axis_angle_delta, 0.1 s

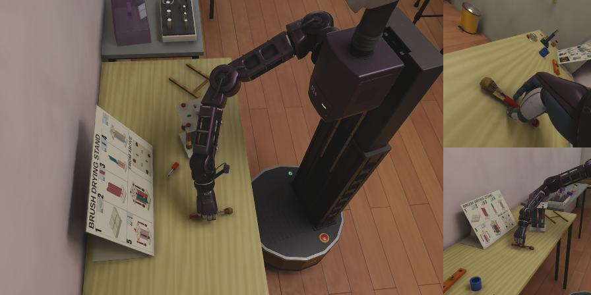R 490 106 17, -3 0 -100, 18 98 0, 10, tips 13 23 104, 13 55 106, 6 37 62, -8 34 55, -18 33 50. Base. Camera 699 575 1240, -23 -48 -84, -93 35 5

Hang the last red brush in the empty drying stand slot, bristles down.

position: 0.0 0.0 -0.2; rotation: 0.08 -0.75 -0.65 0.1; gripper: 0.5; thumb: 0.0 0.3 0.0; index: 0.0 -0.5 0.0; middle: 0.0 0.0 0.0; ring: 0.0 0.0 0.0; little: 0.0 0.0 0.0
base: 0.0 0.0 0.0
